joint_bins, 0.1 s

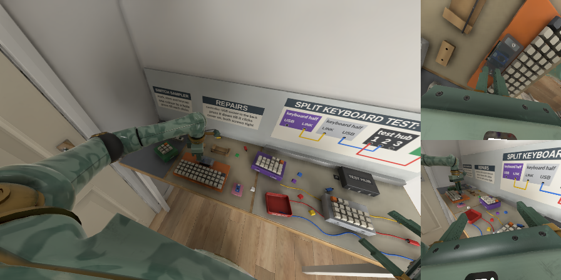R joints -33 45 23 104 -56 65 -130, 351 -366 165, 65 76 -9, 75 -61 24, 110. L joints 53 37 -64 90 93 -108 -167, 475 223 50, 0 0 -100, -92 -39 0, 13. Torso joints 413. Base. Head 21 47. Camera 117 28 598, 64 24 -73, 36 -93 0

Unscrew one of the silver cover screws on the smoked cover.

128 128 128 128 128 128 128 255 129 129 127 128 129 129 169 1 128 128 128 128 128 128
